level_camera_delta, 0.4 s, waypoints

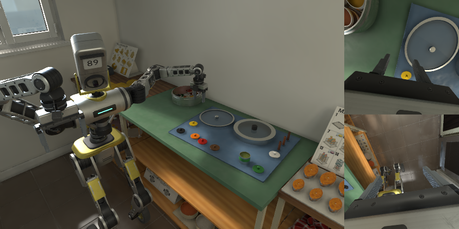R -359 439 630, 0 100 0, -77 0 -64, 110. L 157 694 1433, 5 100 6, 72 0 -70, 61. Base. Camera 1641, -2 49 87, 100 4 0

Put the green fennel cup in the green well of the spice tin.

R500500500 L561507359502538496511 B500500500
